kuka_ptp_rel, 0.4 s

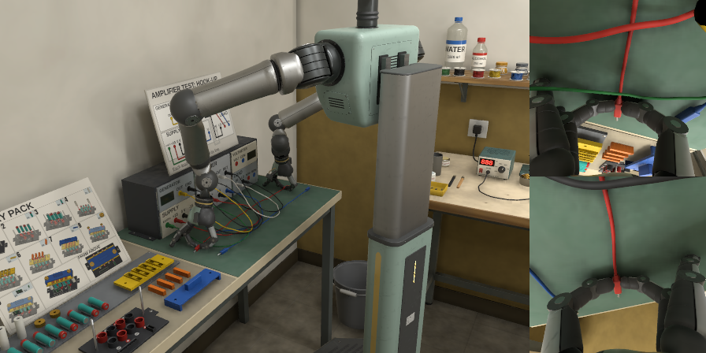R joints 60 10 -98 62 -69 -34 132, 534 -106 1, 13 -22 -97, 98 17 9, 6, tips 0 -14 128, 23 93 137, 0 10 130, -23 88 140. L joints 67 60 -119 94 -53 -26 155, 364 458 1, -5 26 -96, -87 -49 -9, 6, tips 0 13 128, 23 -95 136, 0 -10 130, -23 -87 140. Torso joints 930. Base. Camera -892 1245 815, 70 -61 -36, -66 -75 -3

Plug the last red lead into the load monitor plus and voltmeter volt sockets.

R: PTP_REL {A1 3.20, A2 4.68, A3 0.41, A4 13.44, A5 -6.71, A6 -1.09, A7 7.37}
R: GRIP(0.0)
R: SET_thumb({thumb_x 0.0, thumb_y 10.1, thumb_z -6.6})
R: SET_index({index_x 0.0, index_y -1.0, index_z 1.0})
R: SET_middle({middle_x 0.0, middle_y -14.0, middle_z -11.9})
R: SET_ring({ring_x 0.0, ring_y -7.1, ring_z 4.0})
L: PTP_REL {A1 4.53, A2 7.38, A3 0.83, A4 14.07, A5 -7.35, A6 -4.62, A7 4.09}
L: GRIP(0.0)
L: SET_thumb({thumb_x 0.0, thumb_y -7.8, thumb_z -5.6})
L: SET_index({index_x 0.0, index_y 5.8, index_z 2.8})
L: SET_middle({middle_x 0.0, middle_y 11.1, middle_z -9.1})
L: SET_ring({ring_x 0.0, ring_y 6.6, ring_z 2.7})
SET_torso({t1 1.5})
